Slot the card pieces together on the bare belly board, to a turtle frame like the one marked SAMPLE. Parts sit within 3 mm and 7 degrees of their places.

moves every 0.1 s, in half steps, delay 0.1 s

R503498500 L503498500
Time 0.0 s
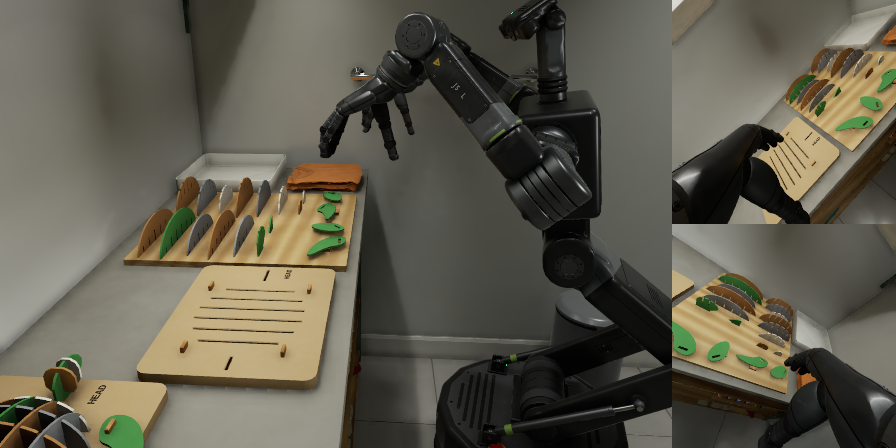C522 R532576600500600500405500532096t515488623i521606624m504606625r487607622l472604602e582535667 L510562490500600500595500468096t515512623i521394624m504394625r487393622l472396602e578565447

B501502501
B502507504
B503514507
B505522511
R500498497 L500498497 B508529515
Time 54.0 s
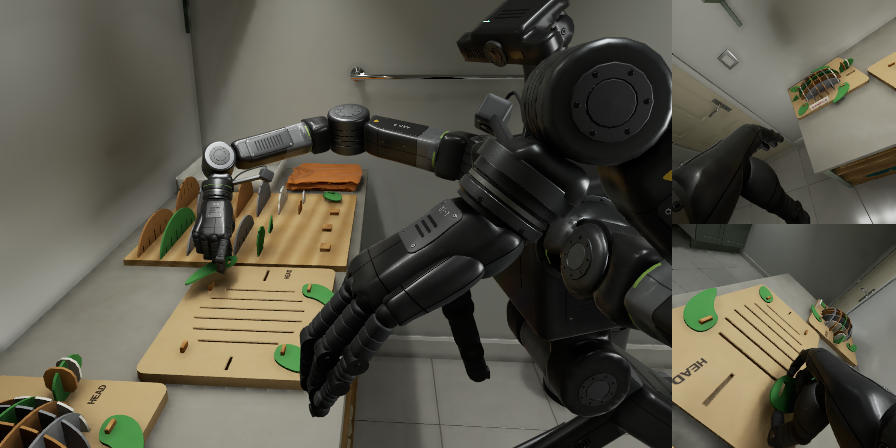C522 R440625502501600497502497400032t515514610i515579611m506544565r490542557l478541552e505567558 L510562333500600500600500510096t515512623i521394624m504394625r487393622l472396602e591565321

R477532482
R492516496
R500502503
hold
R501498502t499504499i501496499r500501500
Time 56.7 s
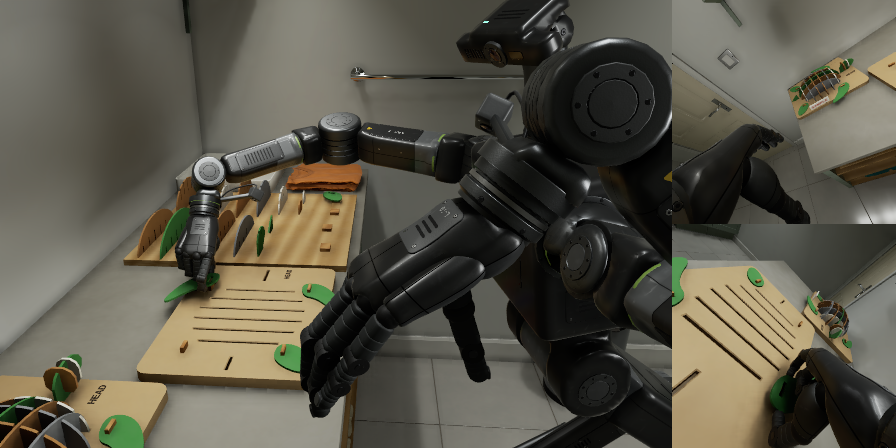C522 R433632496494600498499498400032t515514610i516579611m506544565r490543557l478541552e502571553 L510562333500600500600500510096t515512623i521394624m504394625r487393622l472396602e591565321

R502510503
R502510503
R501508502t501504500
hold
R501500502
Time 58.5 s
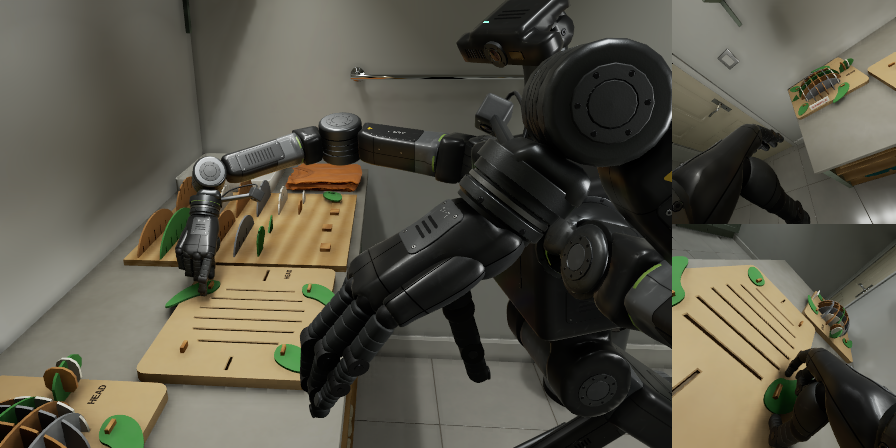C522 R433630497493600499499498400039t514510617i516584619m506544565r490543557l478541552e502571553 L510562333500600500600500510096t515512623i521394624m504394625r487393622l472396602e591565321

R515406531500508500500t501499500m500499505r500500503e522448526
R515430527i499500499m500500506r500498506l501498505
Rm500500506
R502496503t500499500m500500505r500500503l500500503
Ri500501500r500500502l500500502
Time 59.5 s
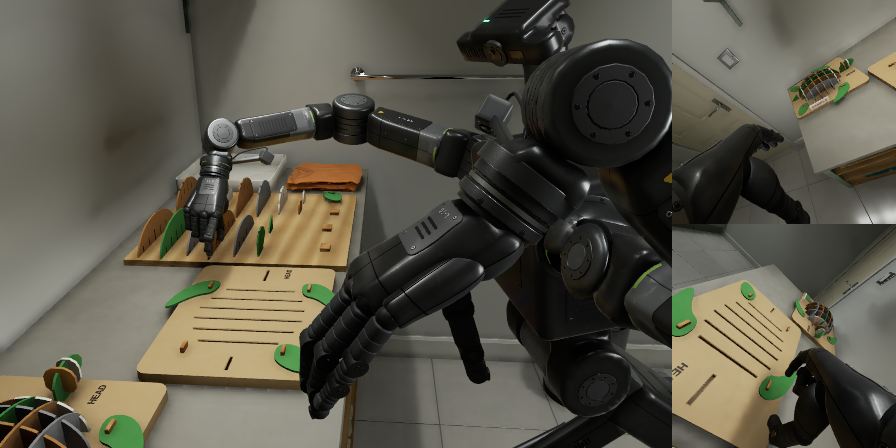C522 R439613511493600499487499401037t515511617i515582619m506544574r490540565l479539559e513561567 L510562333500600500600500510096t515512623i521394624m504394625r487393622l472396602e591565321

R553498615497528500500t500503500i500497500m500500497r500500497l500500498e585504582
R551502614499528498500i500496499e585506572
R550502612499528498500m500500497r500500497l501501497
R552500611499528498500m500500497r500500497
R554502614499528498500t500501499m500500497l501501498
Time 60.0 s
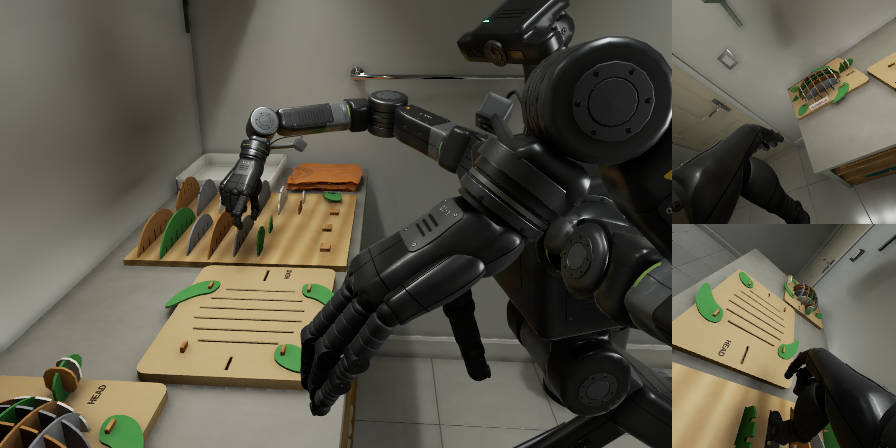C522 R451613536494600499465497406032t515514617i515579618m506544570r490540562l479540556e530563582 L510561333500600500600500510096t515512623i521394624m504394625r487393622l472396602e591565321

R553502613499528498500t500496500i500505500m500500504r500500505l500499504
R551502614499528498500t500499500i500501500m500500504r500500504l500499503
R551502614499528498500t500501500i500499500m501500500r500501500l500501500
R551502614499528498500i500497499m500500497r500500497l501500497
R550502612500528497500m500500497r500500497l501500497
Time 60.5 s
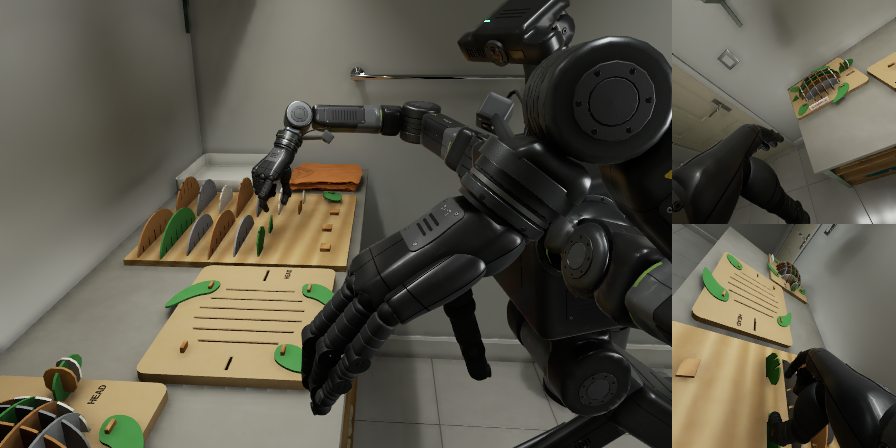C522 R465614567494600499442496419032t515514617i515579617m507544570r490541562l479540556e555572593 L511561333500600500600500510096t515512623i521394624m504394625r487393622l472396602e591565321

R551502614500530497500t500501499m500500497r500500497l500500498
R550502612499528498500m500500497l500501498
R551502614499528498500t500495498i500505499m500500506r499500505l500500505e552528504
R550502612499528498500m500500506l500499505e540526500
R549502610500528497500i500504499m500500506r500500505e534524500
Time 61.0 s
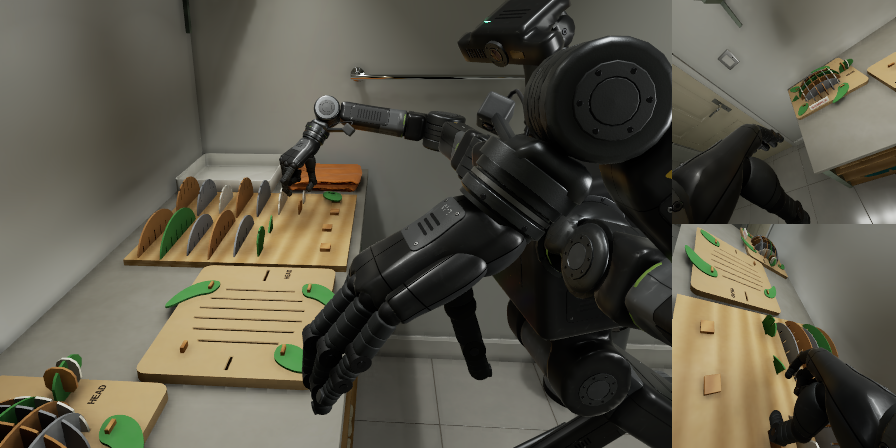C522 R476615592495600499425496434034t515513615i515581616m506543571r490540563l479539557e567577595 L511561333500600500600500510096t515512623i521394624m504394625r487393622l472396602e591565321

R549502610500528497500e529518499
R550502612500528497500
R550502612499530498500
R549508610500528500500
R548522606500528500500
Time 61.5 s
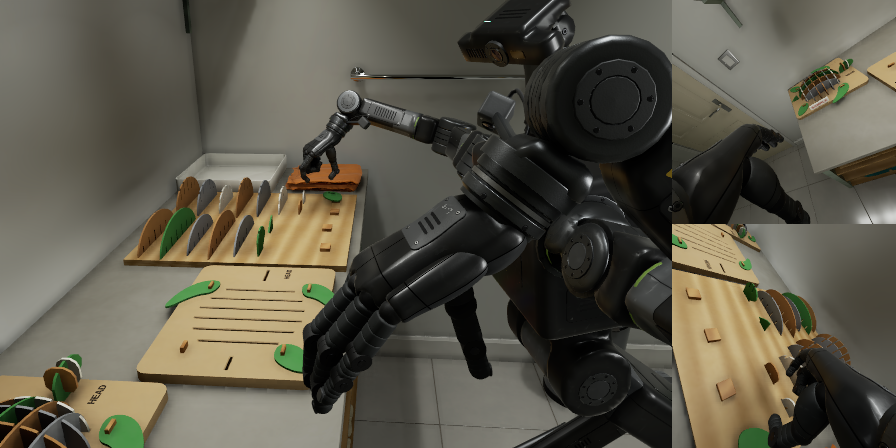C522 R489616623496600499410496456038t515510615i515584616m506543574r490540566l479539559e574581595 L511561333500600500600500510096t515512623i521394624m504394625r487393622l472396602e591565321

R536538583502520499500
R521552549500512497500
R508548521502506499500
R502526506
hold
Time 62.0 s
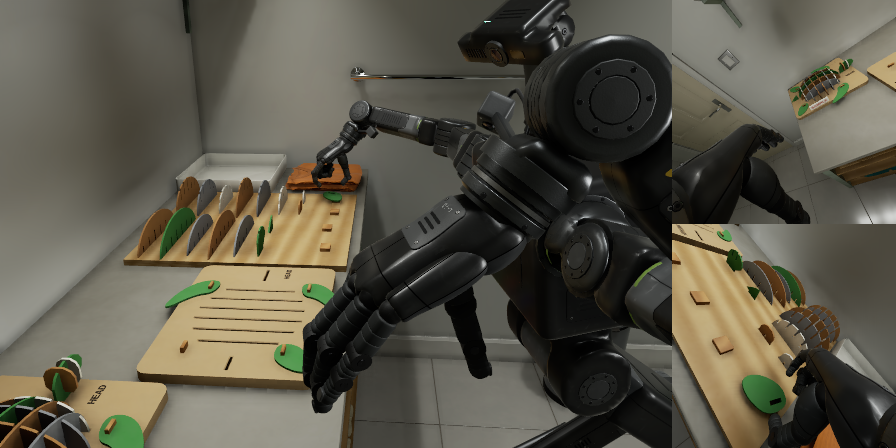C522 R495626635497600499406497466038t515510615i515584616m506543574r490540566l479539559e574581595 L511561333500600500600500510096t515512623i521394624m504394625r487393622l472396602e591565321

hold
R499498498
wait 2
R498498497
R496498495
hold
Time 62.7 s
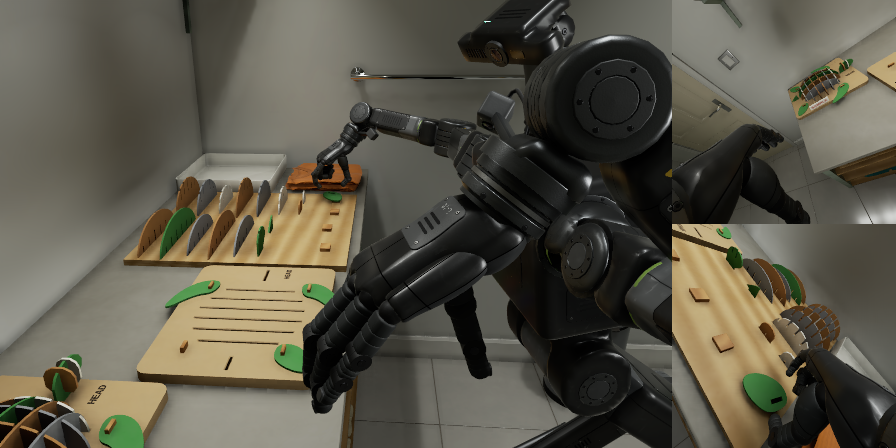C522 R495626635497600500406497466038t515510615i515584616m506543574r490540566l479539559e574581595 L511561333500600500600500510096t515512623i521394624m504394625r487393622l472396602e591565321

hold
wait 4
R502512499
R503526498499500498500
R503534498
R500530497
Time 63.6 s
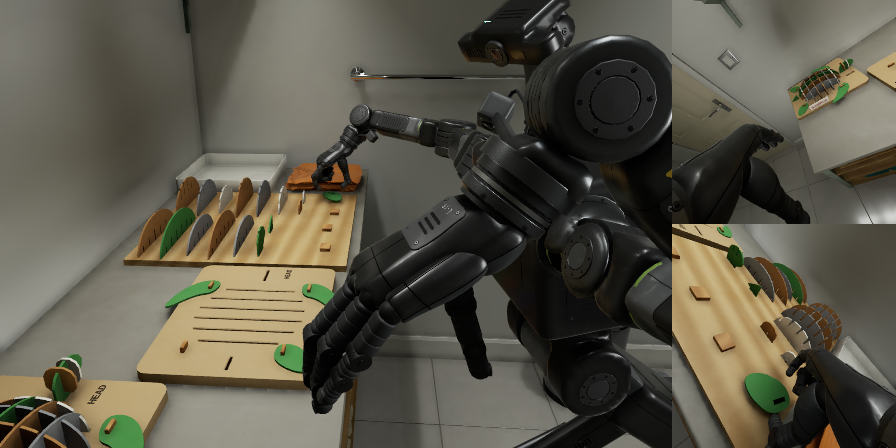C522 R495629635497600499406497466038t515510615i515584616m506543574r490540566l479539559e574582595 L511561333500600500600500510096t515512623i521394624m504394625r487393622l472396602e591565321

R499524498
R499516498e499508498
hold
hold
hold
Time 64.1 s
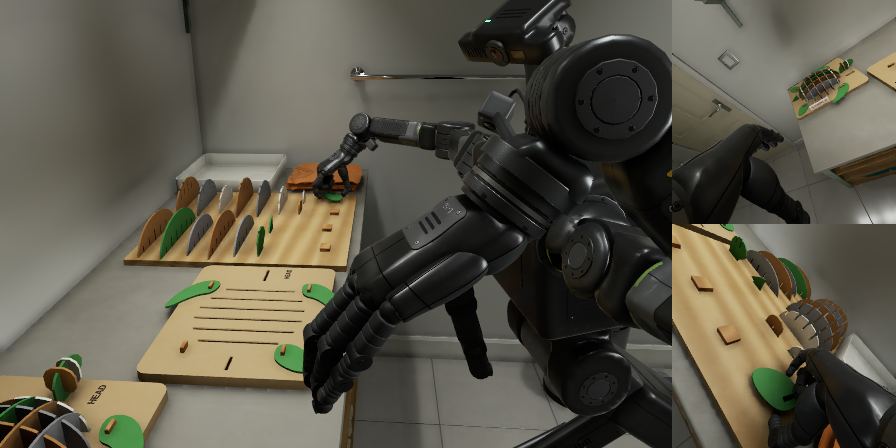C522 R495633634497600499406497466039t515510614i515584616m506543574r490540566l479539559e574583595 L511561333500600500600500510096t515512623i521394624m504394625r487393622l472396602e591565321

R500504500t500503496i500497496
Rt501506493i501495493
Ri501496493
Rt501504496i501496496
Rt501505498i500496498
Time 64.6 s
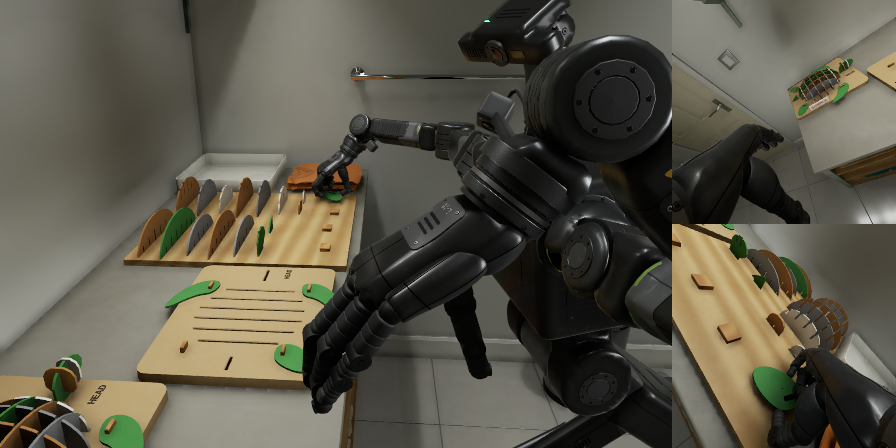C522 R495634635497600499406497466031t516515608i516579608m506543574r490540566l479539559e574583595 L511561333500600500600500510096t515512623i521394624m504394625r487393622l472396602e591565321

Rt500502500i499500500
Rt500502500i500498500m500500499r500500499
Rt500503500i501496499m500500497r500500497l501500497
hold
Rt500504499i501495499m500500497r500500497
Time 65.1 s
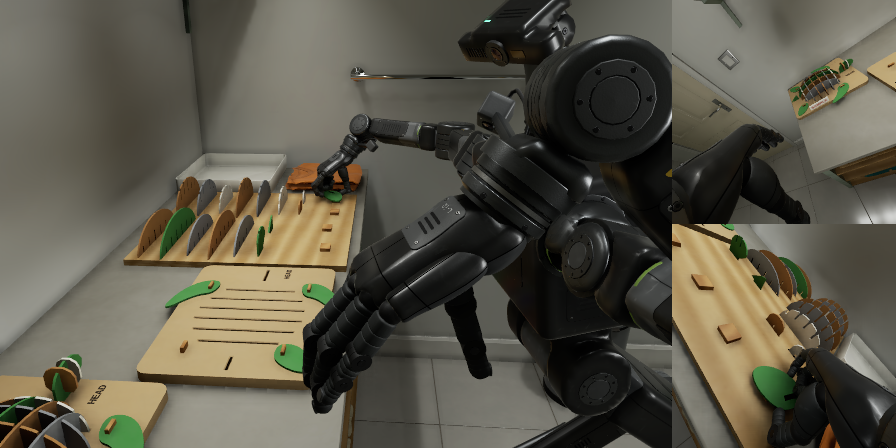C522 R495634635497600499406497466029t516516607i516577608m506543572r490540564l479539558e574583595 L511561333500600500600500510096t515512623i521394624m504394625r487393622l472396602e591565321

Rt500505498m500500497r500500497l500500498
R499494498i500495499m500500497l500500498
R500472497m500500497r500500497l500500498
R497446492
R490424470500504500500m500500497r499501498l500501498
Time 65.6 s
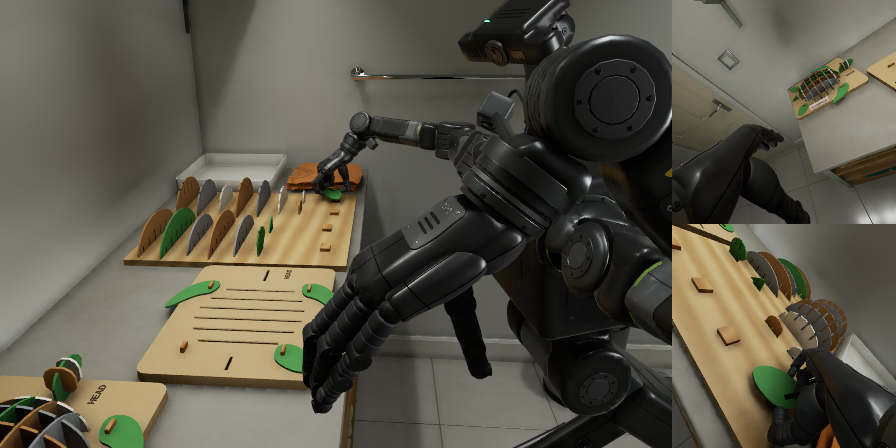C522 R495630634497600499406497466027t516518607i516578608m506543567r491540559l479539554e575582595 L511561333500600500600500510096t515512623i521394624m504394625r487393622l472396602e591565321

R481420444500508500500
R472442414500514500500
R465470394500518500500m500501499r500501499l500501499e538518494
R462492384500520500500e531518495
R461498382500520500500
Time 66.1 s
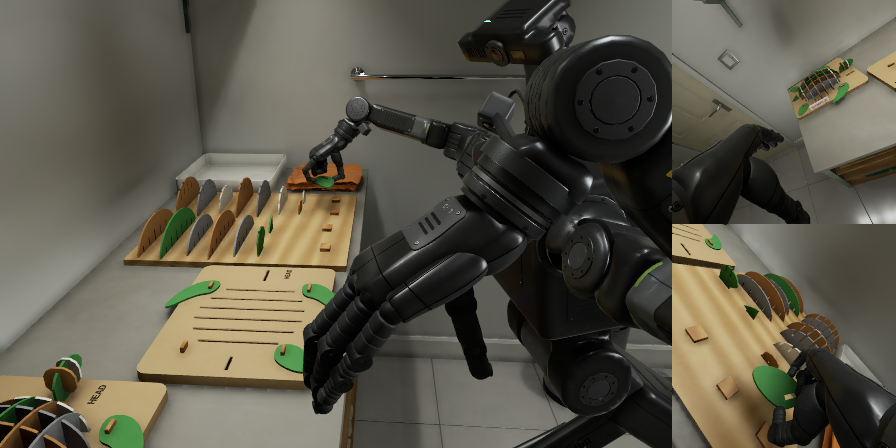C522 R488618614497600500403497477028t516518607i516578608m506544565r490541558l478541552e582585594 L511561333500600500600500510096t515512623i521394624m504394625r487393622l472396602e591565321

R460500381498520501500
R461500382497520500500
R460498381498520501500
R461500382498520501500e468484504
R461500382498520501500e455484503
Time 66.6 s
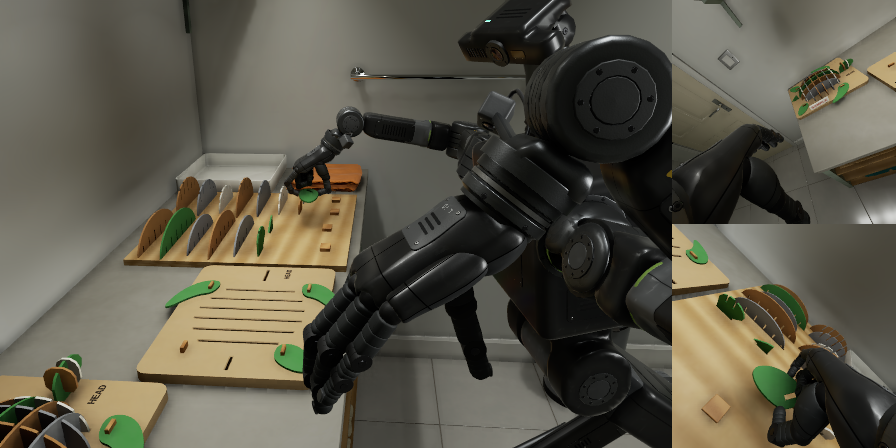C522 R480618588497600501400497493028t516518607i516578608m506544565r490541558l478541552e582583595 L511561333500600500600500510096t515512623i521394624m504394625r487393622l472396602e591565321

R461500382497520500500e442478505
R461500382500520500500
R462502384500520500500
R461498382498520501500
R462500384497520500500
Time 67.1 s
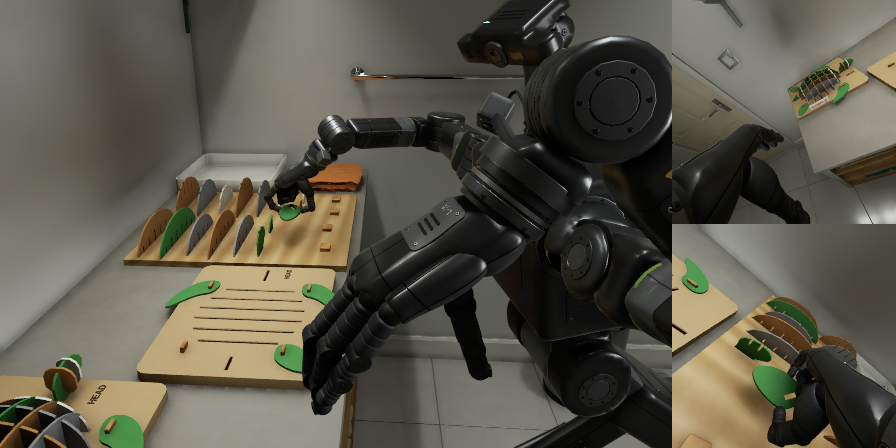C522 R470619559497600501400497509028t516518607i516578608m506544565r490541558l478541552e567577595 L511561333500600500600500510096t515512623i521394624m504394625r487393622l472396602e591565321

R461500382499520498500e381456473
R462500384500520500500e376452460
R461498382501520502500e371452443
R463500386500520500500e375462431
R462500384498520501500e377468417
